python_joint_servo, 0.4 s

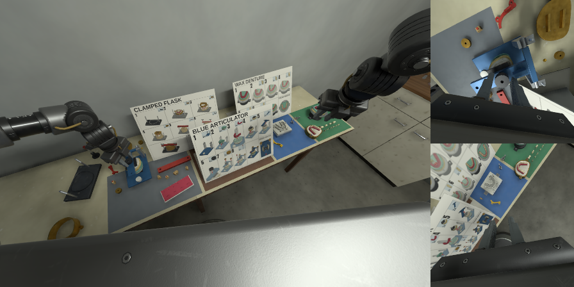R joints 131 62 -125 128 -78 -5 -4, 464 -435 342, 32 -14 -94, -40 -91 0, 26. L joints 85 51 -109 102 -68 -8 34, 476 377 116, 0 0 -100, 96 -28 0, 36. Torso joints 889. Base. Camera 121 -7 723, 56 -5 -83, -9 -100 0
right.servo_j([2.279, 1.076, -2.182, 2.233, -1.369, -0.087, -0.072])
right.gripper.move(0.026)
left.servo_j([1.483, 0.889, -1.905, 1.774, -1.185, -0.134, 0.587])
left.gripper.move(0.036)
torso.move(0.889)
base.move(0.000, 0.000, 0.000)

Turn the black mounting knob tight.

left.servo_j([1.484, 0.889, -1.906, 1.772, -1.184, -0.133, 0.570])
left.gripper.move(0.024)
